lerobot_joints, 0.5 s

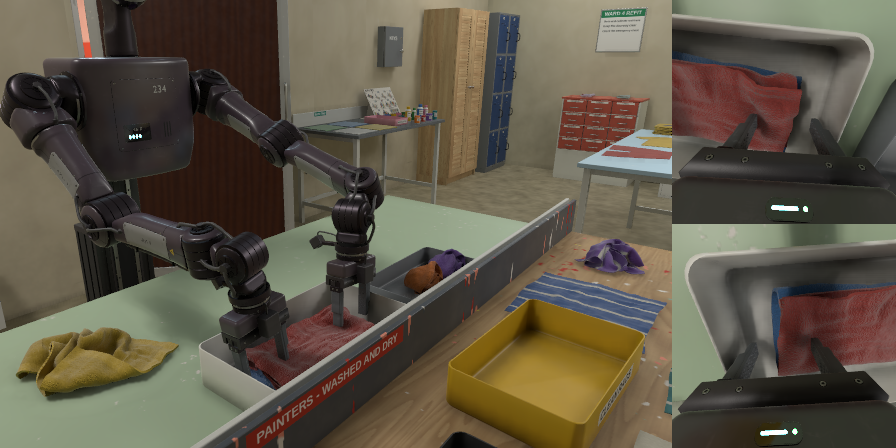R joints 41 -6 3 53 -8 -89 10, 661 -151 49, 7 11 -99, 1 99 11, 76. L joints 66 0 -33 18 -66 -52 79, 663 92 48, 8 -11 -99, 0 99 -11, 76. Torso joints 767. Base. Camera 1238 -671 562, -60 74 -31, 78 63 0
{"right_j1.pos": 40.8, "right_j2.pos": -5.9, "right_j3.pos": 2.5, "right_j4.pos": 53.0, "right_j5.pos": -7.6, "right_j6.pos": -89.0, "right_j7.pos": 9.9, "right_grip.pos": 69, "left_j1.pos": 65.8, "left_j2.pos": 0.0, "left_j3.pos": -33.1, "left_j4.pos": 17.6, "left_j5.pos": -65.7, "left_j6.pos": -51.5, "left_j7.pos": 79.2, "left_grip.pos": 69, "t1.pos": 767.3, "forward.pos": 0.0, "left.pos": 0.0, "turn_left.pos": 0.0}

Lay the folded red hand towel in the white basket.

{"right_j1.pos": 40.5, "right_j2.pos": -6.0, "right_j3.pos": 2.5, "right_j4.pos": 53.7, "right_j5.pos": -7.6, "right_j6.pos": -89.3, "right_j7.pos": 10.0, "right_grip.pos": 69, "left_j1.pos": 64.8, "left_j2.pos": 0.9, "left_j3.pos": -33.4, "left_j4.pos": 20.3, "left_j5.pos": -67.5, "left_j6.pos": -51.6, "left_j7.pos": 81.4, "left_grip.pos": 69, "t1.pos": 767.3, "forward.pos": 0.0, "left.pos": 0.0, "turn_left.pos": 0.0}
